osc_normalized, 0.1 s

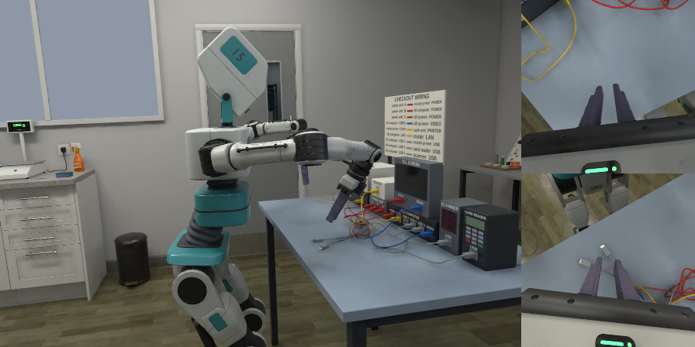R 424 -121 96, -42 24 -87, 51 86 0, 26. L 389 313 144, 10 -3 -99, -21 -98 0, 22. Base. Camera 192 -1325 444, -1 99 -15, 100 0 -5

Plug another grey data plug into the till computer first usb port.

[0.009, 0.045, -0.012, 0.008, 0.042, 0.177, 0.60, 0.000, 0.000, 0.000, 0.000, 0.000, 0.000, 0.66, 0.000, 0.000, 0.000]
